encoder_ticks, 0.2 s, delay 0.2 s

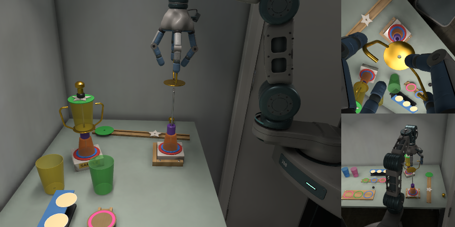R joints 28 6 5 77 2 99 -111, 481 -267 373, 0 1 -100, 26 97 1, 138, tips 0 -76 158, 28 0 158, 0 81 158, -43 0 158. Torso joints 587. Base. Camera 744 498 553, -29 -86 -41, -95 30 5
2369,2116,2101,2922,2073,3174,781,138,0,-76,158,28,0,158,0,81,158,-43,0,158,587,0,0,2048

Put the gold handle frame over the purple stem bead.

2373,2122,2091,2972,2065,3132,783,123,0,-72,158,28,0,158,0,76,159,-43,0,158,587,0,0,2048
